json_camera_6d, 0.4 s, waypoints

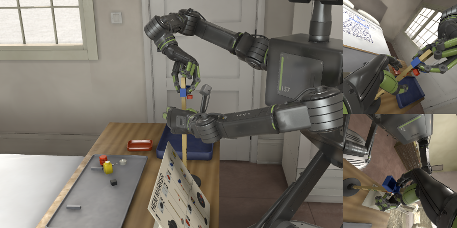R 42 -79 1252, -8 99 -14, 97 5 -22, 16, tips 15 29 124, 24 60 125, 7 60 125, -10 43 56, -22 42 51. L 40 -6 1267, 20 -12 97, 98 5 -19, 53, tips 15 -12 124, 24 -80 126, 6 -81 125, -10 -40 66, -22 -39 60. Base. Camera 712, -3 -93 -35
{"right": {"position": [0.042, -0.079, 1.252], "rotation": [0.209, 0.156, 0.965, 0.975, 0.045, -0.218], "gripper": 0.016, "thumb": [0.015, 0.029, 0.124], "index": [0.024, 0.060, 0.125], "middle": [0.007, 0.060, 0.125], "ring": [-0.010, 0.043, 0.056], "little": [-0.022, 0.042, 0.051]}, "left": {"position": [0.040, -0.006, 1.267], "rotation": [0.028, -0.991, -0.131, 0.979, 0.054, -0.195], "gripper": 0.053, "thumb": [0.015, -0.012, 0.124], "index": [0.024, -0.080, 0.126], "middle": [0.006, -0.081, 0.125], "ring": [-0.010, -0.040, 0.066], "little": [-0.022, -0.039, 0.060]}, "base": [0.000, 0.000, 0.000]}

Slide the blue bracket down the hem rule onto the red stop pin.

{"right": {"position": [0.042, -0.079, 1.252], "rotation": [0.209, 0.156, 0.965, 0.975, 0.045, -0.219], "gripper": 0.032, "thumb": [0.014, 0.023, 0.124], "index": [0.024, 0.069, 0.125], "middle": [0.007, 0.070, 0.125], "ring": [-0.010, 0.042, 0.059], "little": [-0.022, 0.040, 0.053]}, "left": {"position": [0.040, -0.006, 1.267], "rotation": [0.028, -0.991, -0.131, 0.979, 0.053, -0.195], "gripper": 0.054, "thumb": [0.015, -0.013, 0.124], "index": [0.024, -0.081, 0.126], "middle": [0.007, -0.081, 0.125], "ring": [-0.010, -0.040, 0.066], "little": [-0.021, -0.039, 0.060]}, "base": [0.000, 0.000, 0.001]}
